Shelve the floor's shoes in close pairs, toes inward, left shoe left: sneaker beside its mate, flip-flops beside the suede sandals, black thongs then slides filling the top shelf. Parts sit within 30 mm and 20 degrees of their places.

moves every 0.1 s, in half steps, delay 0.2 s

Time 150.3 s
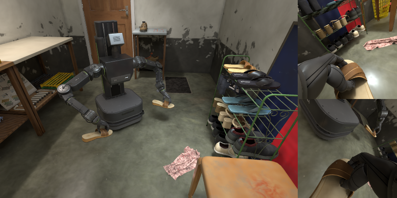C532 R412714482494598482569517571029t513520603i517564605m504559604r490564602l477561592e344646514 L545723589490596473407500537030t513481604i517435605m503442604r490441602l477431591e524660683

R558376480506542485500e507468489
R556374484506540485500
R552372492508538484500
R549370498509536483500
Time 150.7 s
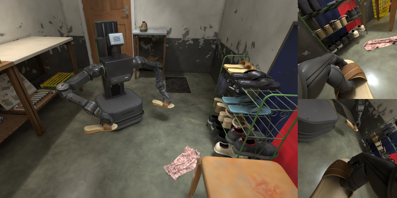C532 R423693478498599486586509551029t513520603i517564605m504559604r490564602l477561592e345642512 L545723589490596473407500537030t513481604i517435605m503442604r490441602l477431591e524660683

R544368501511536481500
R541368507514534482500i501493499m499500500r499498500 L500498500
R535368513515534481500e504466495
R532368518515532481500
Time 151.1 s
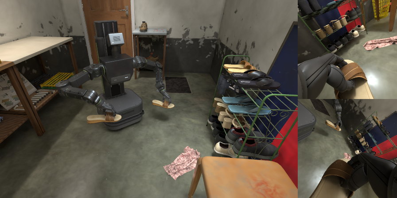C532 R432671478506599491595497530029t513520603i517564605m504559604r490564602l477561592e346637511 L545723589490596473407500537030t513481604i517435605m503442604r490441602l477431591e524660682

R526376520514528482500
R521388524515524483500
R516410521512518486500
R511432517510514490500
